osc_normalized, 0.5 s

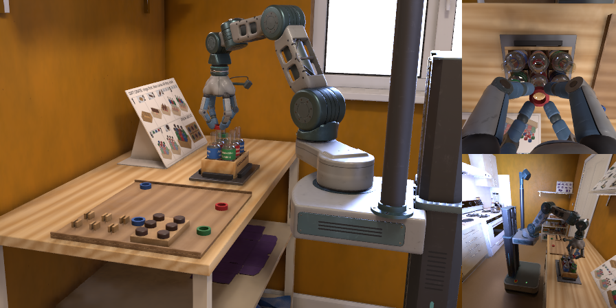R 514 -363 973, 0 0 -100, 69 72 0, 30, tips 0 -24 157, 25 0 157, 0 25 158, -24 0 157. Base. Camera -69 1365 1331, 29 -93 -25, -95 -30 1

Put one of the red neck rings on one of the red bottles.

[-0.001, 0.004, -0.082, 0.000, 0.000, 0.000, 0.81, 0.000, 0.000, 0.000, 0.000, 0.000, 0.000, 0.000, 0.000, 0.000, 0.000, 0.000, 0.000, 0.000, 0.000, 0.000]
